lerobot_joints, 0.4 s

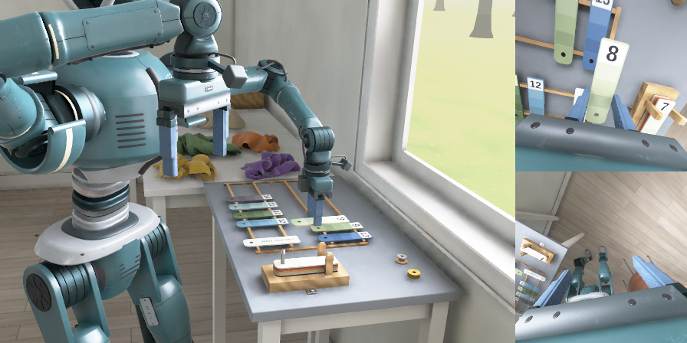R joints 130 45 -100 109 -58 98 -116, 377 -179 412, 0 0 -100, 0 -100 0, 110. L joints 50 88 -74 122 -105 70 81, 315 388 91, 0 1 -100, 70 -71 0, 39. Torso joints 466. Base. Camera 869 -810 668, -49 81 -33, 85 53 3
{"right_j1.pos": 129.8, "right_j2.pos": 45.4, "right_j3.pos": -100.4, "right_j4.pos": 109.3, "right_j5.pos": -57.9, "right_j6.pos": 98.3, "right_j7.pos": -116.4, "right_grip.pos": 100, "left_j1.pos": 49.7, "left_j2.pos": 87.9, "left_j3.pos": -74.0, "left_j4.pos": 122.1, "left_j5.pos": -105.2, "left_j6.pos": 70.4, "left_j7.pos": 81.2, "left_grip.pos": 35, "t1.pos": 465.7, "forward.pos": 0.0, "left.pos": 0.0, "turn_left.pos": 0.0}

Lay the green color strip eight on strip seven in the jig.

{"right_j1.pos": 129.8, "right_j2.pos": 45.5, "right_j3.pos": -100.4, "right_j4.pos": 109.3, "right_j5.pos": -57.9, "right_j6.pos": 98.2, "right_j7.pos": -116.4, "right_grip.pos": 100, "left_j1.pos": 58.1, "left_j2.pos": 72.8, "left_j3.pos": -75.8, "left_j4.pos": 125.9, "left_j5.pos": -107.5, "left_j6.pos": 82.2, "left_j7.pos": 97.5, "left_grip.pos": 30, "t1.pos": 466.0, "forward.pos": -0.2, "left.pos": 0.0, "turn_left.pos": 0.0}
